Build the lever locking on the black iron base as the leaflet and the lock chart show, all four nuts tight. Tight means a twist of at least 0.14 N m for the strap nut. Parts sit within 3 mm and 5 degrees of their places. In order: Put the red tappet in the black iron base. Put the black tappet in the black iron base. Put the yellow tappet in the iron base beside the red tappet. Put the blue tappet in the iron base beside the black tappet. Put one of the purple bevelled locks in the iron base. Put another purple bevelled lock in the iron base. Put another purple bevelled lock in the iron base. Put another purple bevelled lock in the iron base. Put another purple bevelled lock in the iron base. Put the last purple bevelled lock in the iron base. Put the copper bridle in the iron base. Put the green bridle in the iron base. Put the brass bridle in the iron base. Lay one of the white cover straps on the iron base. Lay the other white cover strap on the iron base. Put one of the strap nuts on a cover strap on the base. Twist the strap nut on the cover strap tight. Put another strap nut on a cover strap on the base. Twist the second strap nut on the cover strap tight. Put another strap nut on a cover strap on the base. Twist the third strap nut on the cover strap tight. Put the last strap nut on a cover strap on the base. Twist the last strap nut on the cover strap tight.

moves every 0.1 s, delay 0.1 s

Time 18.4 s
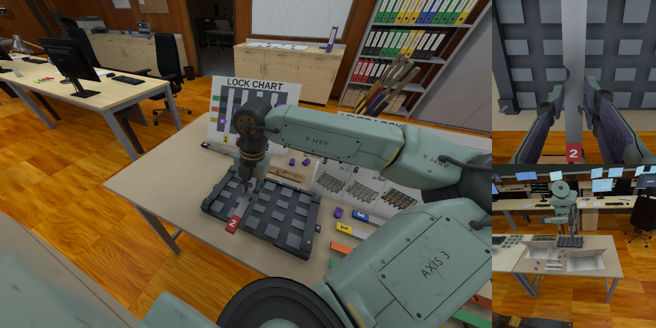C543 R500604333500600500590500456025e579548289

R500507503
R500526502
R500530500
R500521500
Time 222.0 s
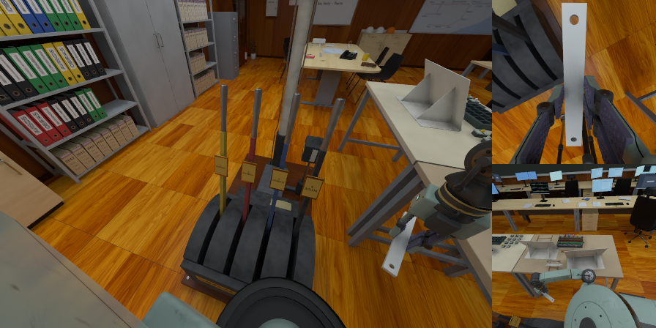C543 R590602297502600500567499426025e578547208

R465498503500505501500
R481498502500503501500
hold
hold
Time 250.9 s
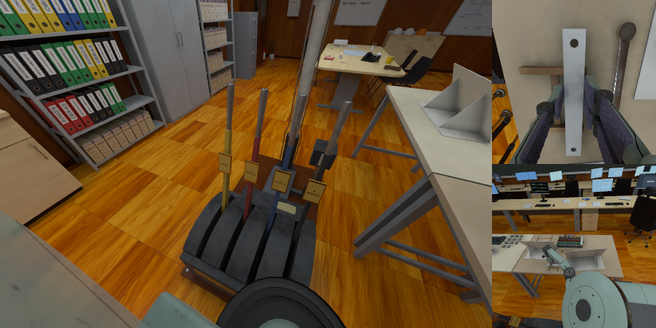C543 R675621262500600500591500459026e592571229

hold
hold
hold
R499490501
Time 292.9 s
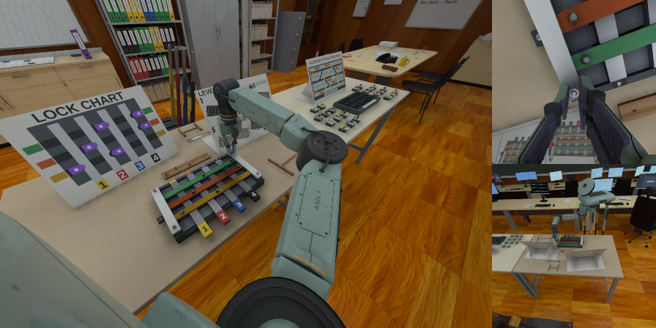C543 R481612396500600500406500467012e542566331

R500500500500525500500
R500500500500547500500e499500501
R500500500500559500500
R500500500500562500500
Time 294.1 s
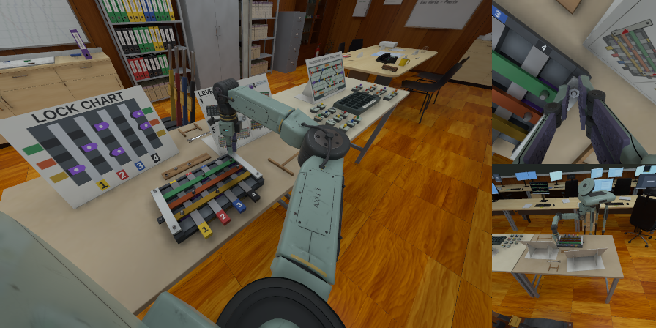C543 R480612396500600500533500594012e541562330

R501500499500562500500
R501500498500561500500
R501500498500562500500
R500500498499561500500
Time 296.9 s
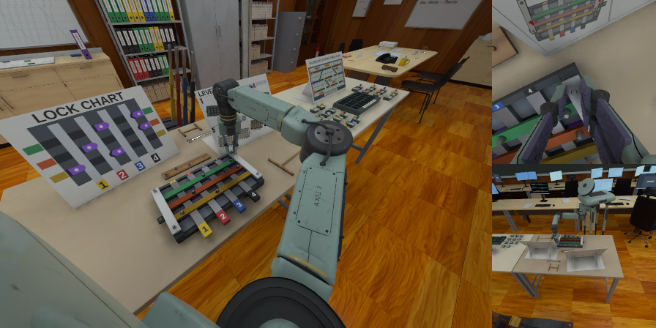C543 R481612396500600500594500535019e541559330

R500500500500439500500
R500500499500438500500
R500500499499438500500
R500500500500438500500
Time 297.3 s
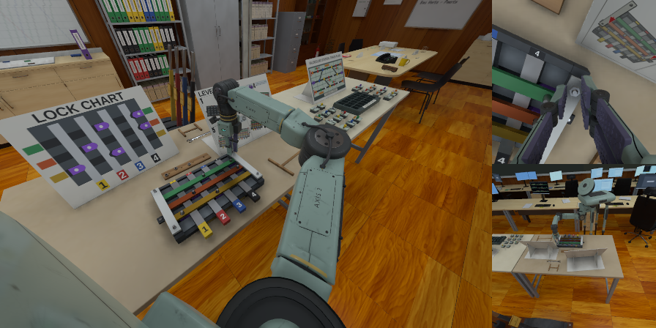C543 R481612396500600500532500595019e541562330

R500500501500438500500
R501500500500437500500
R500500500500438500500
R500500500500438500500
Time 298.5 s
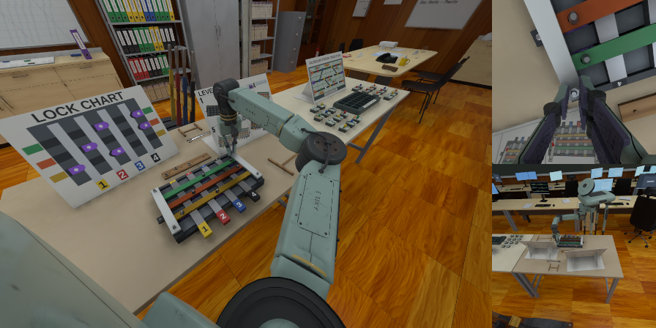C543 R481612396500600500406500467013e541567331

hold
hold
hold
hold
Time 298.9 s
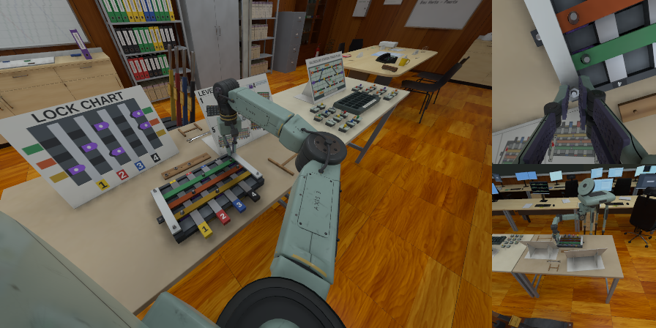C543 R481612396500600500406500467012e541567331

hold
R500500500500525500500
R500500500500550500500
R500500500500561500500
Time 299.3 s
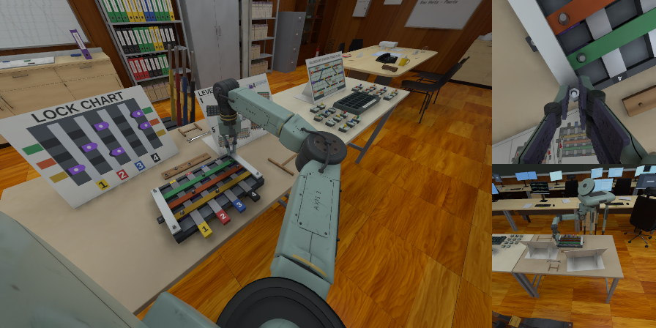C543 R481612396500600500400500490012e541567331

R500500500500560500500
R501500500500561500500
R501500500500562500500
R501500500500561500500
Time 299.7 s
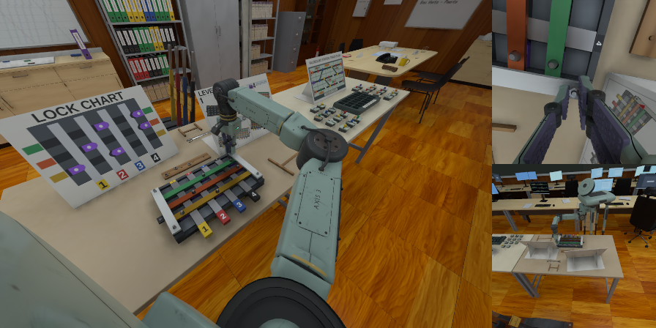C543 R481612396500600500430500571012e541565331

R501500500500562500500
R501500500500561500500e501497499
R501500499500563499500
R501500499500563499500
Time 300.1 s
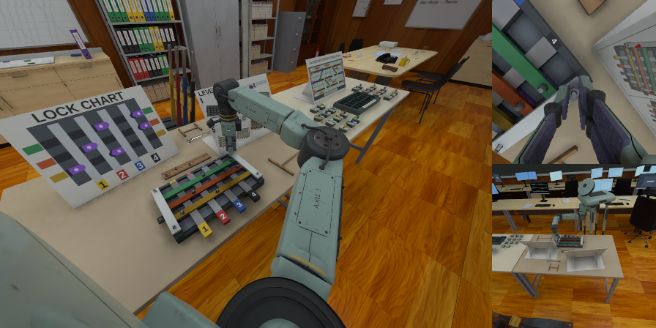C543 R480612396500600500512500599012e541563330

R501500499500561499500
R501500499500562500500
R501500499500562500500
R500500499500562499500
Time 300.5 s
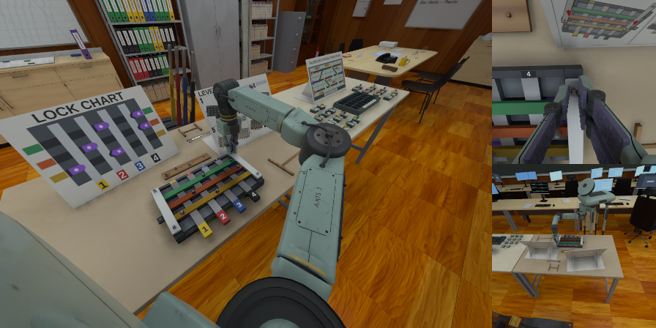C543 R480612397500600500585500553012e541561330

R500500499500561499500
R500500499500562500500
R500500499500563500500e499497500
R500500499500562500500
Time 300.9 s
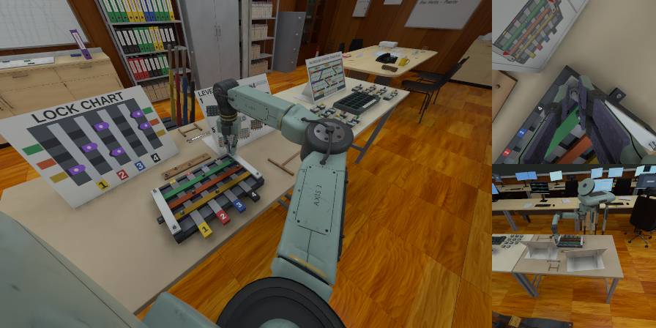C543 R481613397500600500594500467012e541558329

R500500499500562500500
R500500499500562500500
R500500499500560500500
R500500499500561500500
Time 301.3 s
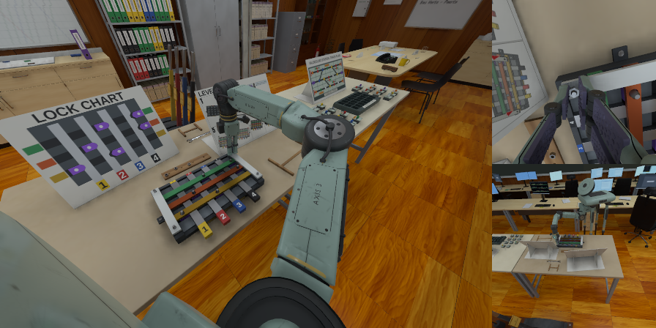C543 R481613396501600500532500405012e540555329

R499500500500557500510
R499500500500536500507
R500500500500514500500
hold
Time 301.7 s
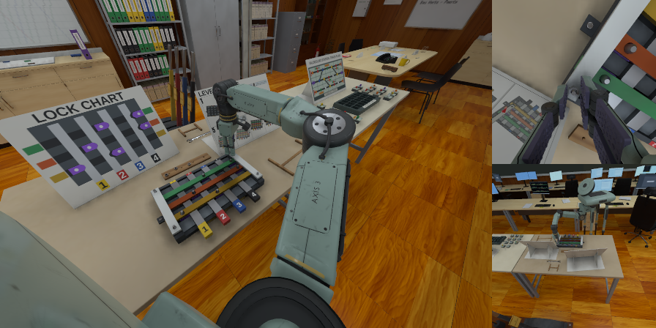C543 R481613396501600500468500405019e539552328

hold
hold
R500500500500475500500
R499500500500450500500
R499500500500439500500
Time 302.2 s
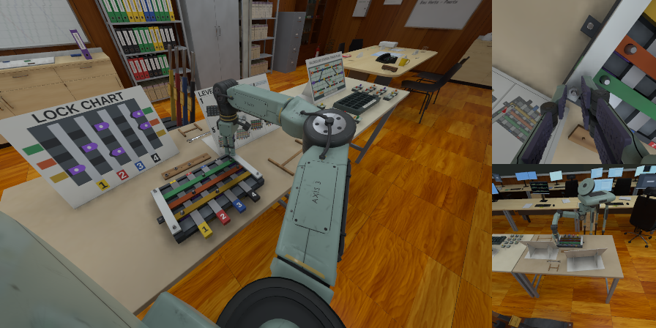C543 R481613396501600500479500402019e540552328

R500500500500440500500
R500500500499440500500
R500500500500439500500
R500501500500439500500
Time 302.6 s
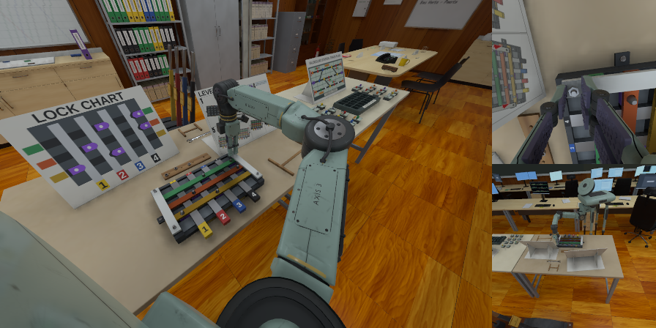C543 R481612396500600500562500422019e540556329

R500500500500439500500
R500500500499438500500
R500500500500439500500
R500500500500439500500
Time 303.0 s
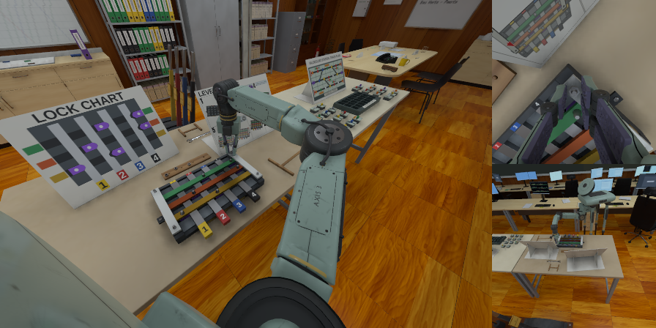C543 R481613396500600500600500500019e541559330

R500500499500439500500
R500500499500439500500
R500500500500440500500
R500500500500439500500
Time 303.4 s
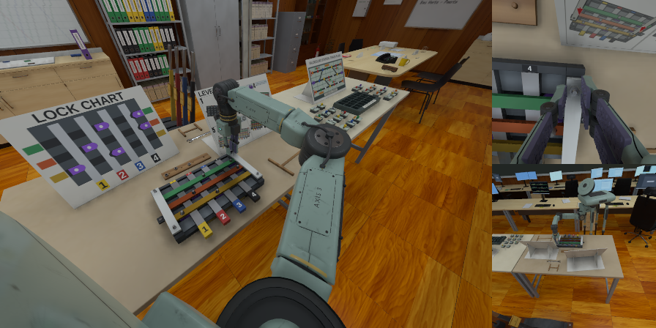C543 R481613396500600500563500577019e541562330

R500500500500439500500
R501500500500440500500
R501501500499439500500
R500501500499439499500
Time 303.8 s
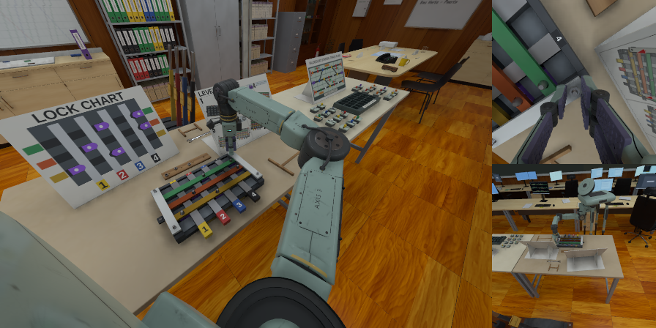C543 R481612396500600500480500598019e542564330

R499500500500438500500
R500499500500439500500
R501500501500439500500
R500501501500439500500
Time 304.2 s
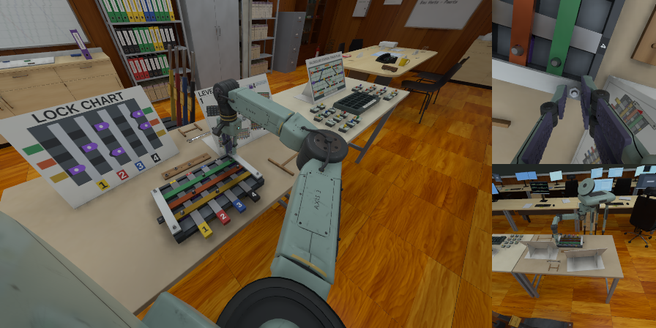C543 R481612396500600500411500546019e541566331

R500500500500443500500
R500500500500464500500
R500500500500485500481
hold
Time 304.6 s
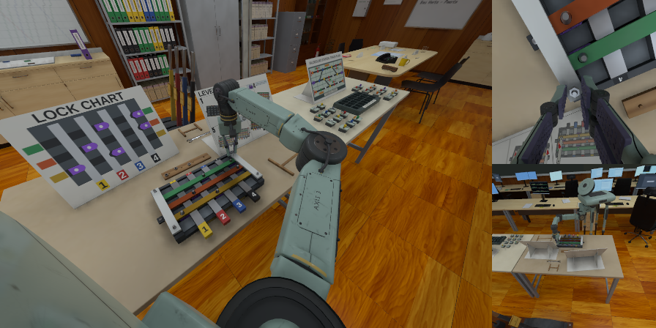C543 R481613396500600500404500473019e541567331

hold
hold
hold
hold
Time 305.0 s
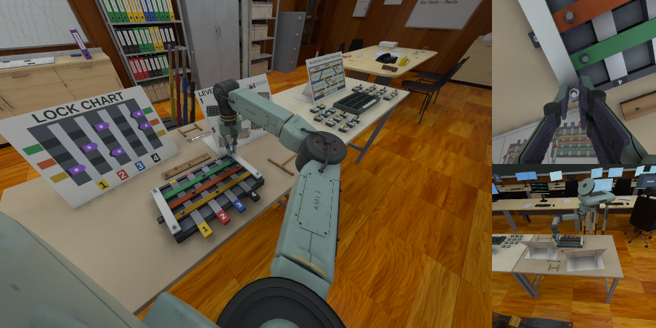C543 R481613396500600500404500471012e541567331

hold
hold
R500499500500504500500
R500499500500523500500
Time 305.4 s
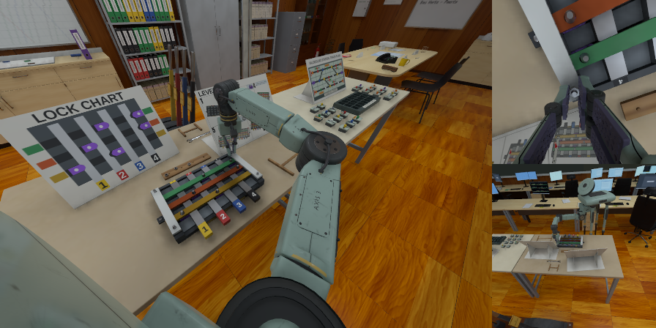C543 R481613396500600500404500471011e541567331

R500499499500544500500e500500500
R500499499500556500500
R500499499500558500500
R500499500500557500500
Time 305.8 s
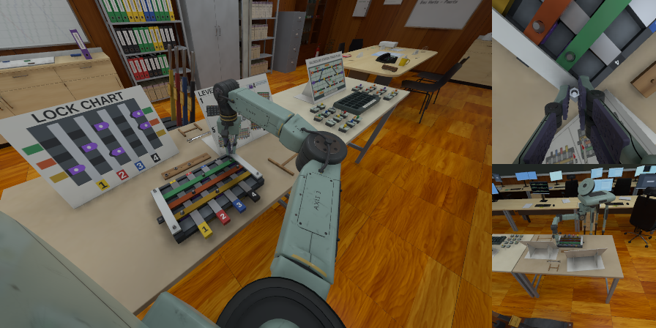C543 R481613396500600500403500525011e541567331

R500499500500557500500
R500499500500557500500
R500499500500557500500
R500499500500557500500
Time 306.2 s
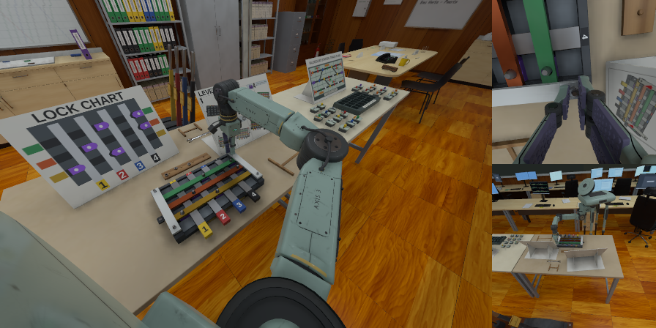C543 R481613396500600500454500589011e541565331

R500499500500558500500
R500499500500557500500
R500499500500558500500e500499500
R500499500500558499500
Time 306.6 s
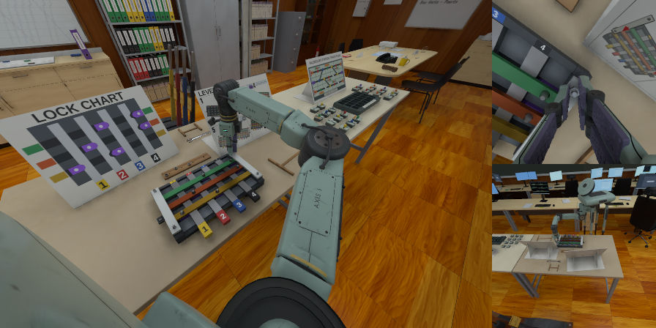C543 R481613396500600500535500594011e541562330

R500499500500558499500
R500499500500558500500
R500499500500558500500
R500499500500557499500
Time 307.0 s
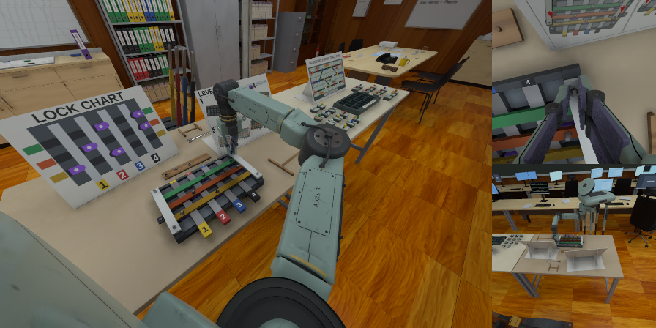C543 R480613396500600500593500536011e541561330

R500499500500556499500
R500499500500551499500
R500499500500544499500
R500499500500537499500
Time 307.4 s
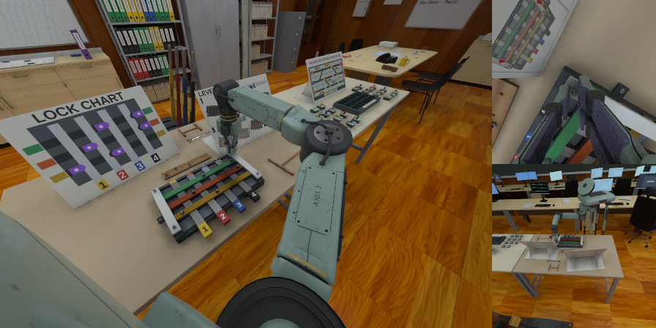C543 R480613396500600500591500459010e541559329

R500499500500530500500
R500499499500523500500
R500499499500516500500
R500499499500509500500
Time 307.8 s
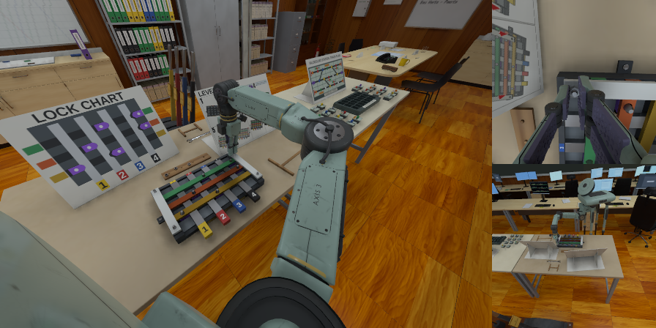C543 R480613396500600500564500423010e541557329

hold
hold
R500499499500501500510
hold
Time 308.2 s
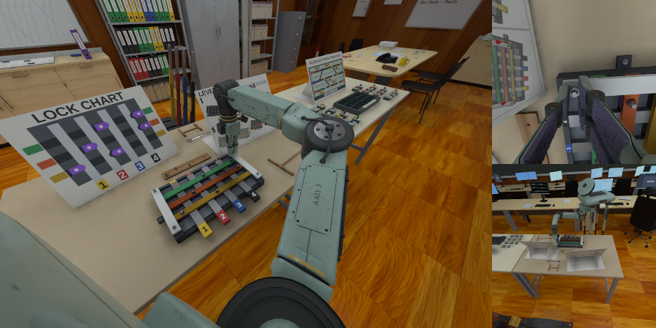C543 R480613396500600500558500419010e541556329

hold
R500500500
R500498500
R499488500
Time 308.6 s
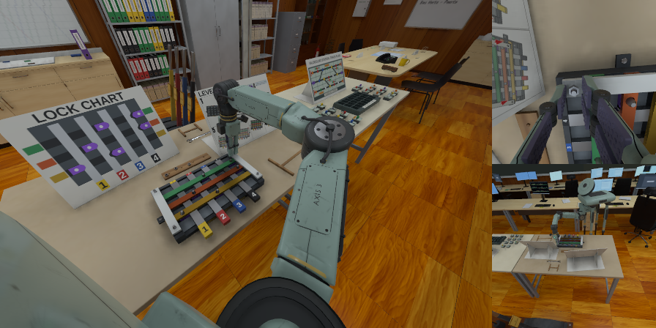C543 R480613396500600500557500418021e541556329

R494478499
R477473496
R458474493500501499500
R443484490500502499500
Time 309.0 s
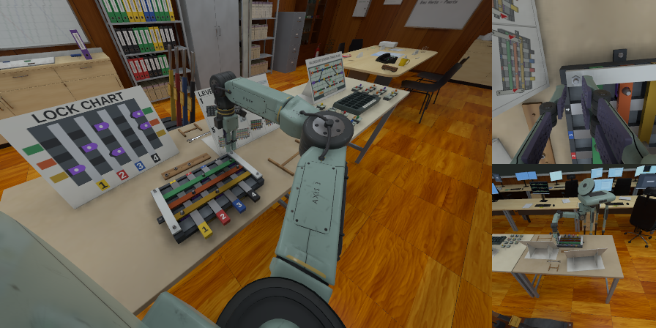C543 R477605396500600500557500418021e537553329

R438495489500503500500
R435501488500503500500
R436504488500503500500
R446518490500503500500
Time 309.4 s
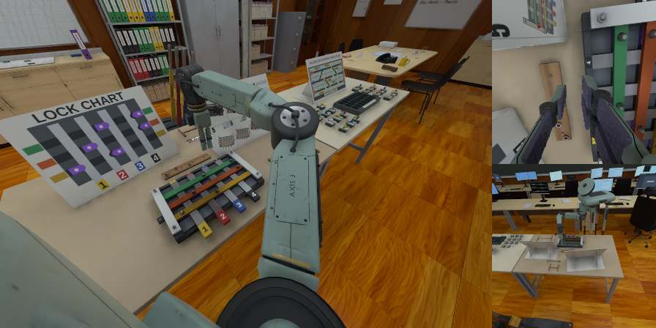C543 R451601391501600500554499416021e520550333

R459533492
R478537496501501501500
R493529499
R500517500
